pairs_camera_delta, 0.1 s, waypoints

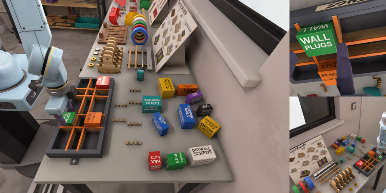R -272 39 536, -6 68 73, -4 -73 68, 58. Base. Camera 510, 6 -69 -73

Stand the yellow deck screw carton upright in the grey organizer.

position x=+70 y=+6 z=-4 rotation rx=-0.8 ry=-19.4 rz=-11.2 grip=+7 | base forward=+0 left=+0 turn_left=+0.0
